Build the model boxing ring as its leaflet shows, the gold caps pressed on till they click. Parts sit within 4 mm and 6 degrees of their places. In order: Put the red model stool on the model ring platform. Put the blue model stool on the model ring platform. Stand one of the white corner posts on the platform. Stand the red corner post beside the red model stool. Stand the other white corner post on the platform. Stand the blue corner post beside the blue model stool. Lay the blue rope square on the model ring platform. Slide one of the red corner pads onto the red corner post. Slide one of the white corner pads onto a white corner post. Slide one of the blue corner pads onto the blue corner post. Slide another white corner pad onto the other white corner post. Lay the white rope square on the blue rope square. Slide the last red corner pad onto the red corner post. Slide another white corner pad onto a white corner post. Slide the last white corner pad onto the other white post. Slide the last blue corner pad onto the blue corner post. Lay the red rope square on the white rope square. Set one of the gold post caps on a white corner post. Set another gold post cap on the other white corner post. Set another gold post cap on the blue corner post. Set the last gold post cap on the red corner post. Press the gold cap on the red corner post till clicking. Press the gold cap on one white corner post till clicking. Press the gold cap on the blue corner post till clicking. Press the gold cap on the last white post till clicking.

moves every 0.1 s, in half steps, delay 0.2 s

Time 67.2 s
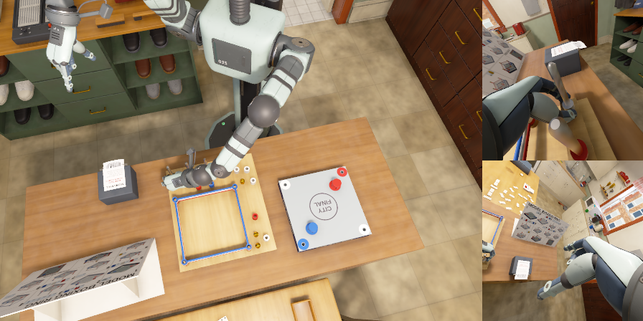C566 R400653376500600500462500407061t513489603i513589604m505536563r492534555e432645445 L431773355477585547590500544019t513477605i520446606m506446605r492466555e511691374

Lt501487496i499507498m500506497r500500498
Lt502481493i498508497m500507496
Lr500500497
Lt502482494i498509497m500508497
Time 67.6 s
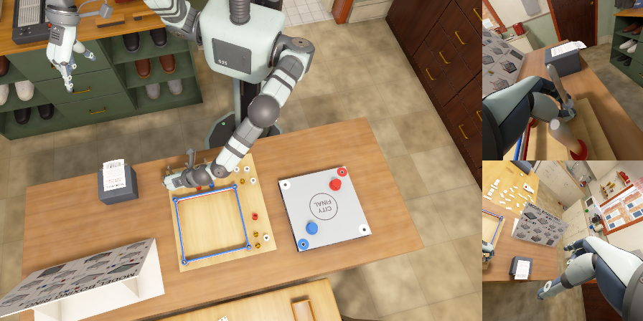C566 R400653376500600500462500407061t513489603i513589604m505536563r492534555e432645445 L431773355477585547590500544015t513476604i520449605m505448605r492466554e511691374

Li499510497r500500498
L500488502r500500498
L500474502r500500498
L502460502
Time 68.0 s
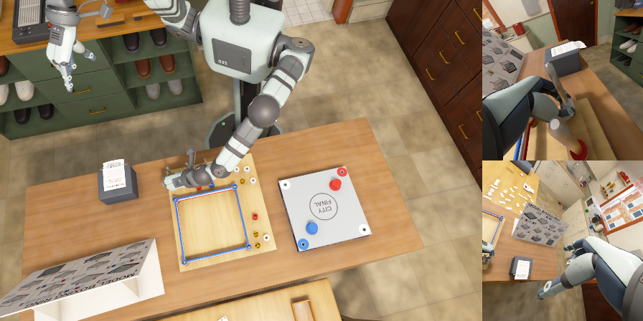C566 R400653376500600500462500407061t513489603i513589604m505536563r492534555e432645445 L431774355477585547590500544014t513475604i520448605m506448605r492466552e511691374

L503452504r500500498
L503446504
L502444502
L506436501502498500500r500499499
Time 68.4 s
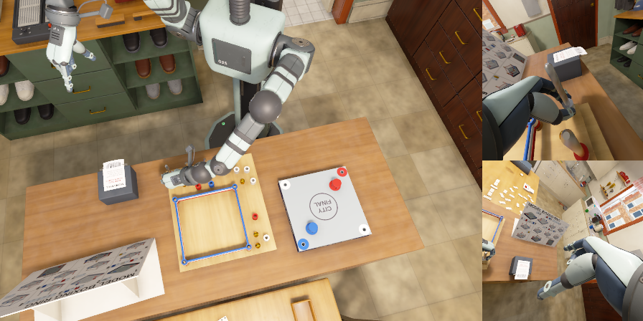C566 R400653376500600500462500407061t513489603i513589604m505536563r492534555e432645445 L431765355477585547590500544014t513475604i521449605m506448605r492466549e513684375

L514430499
L533436494500496502500
L553450488500492500500
L576470480500486500500r500499499
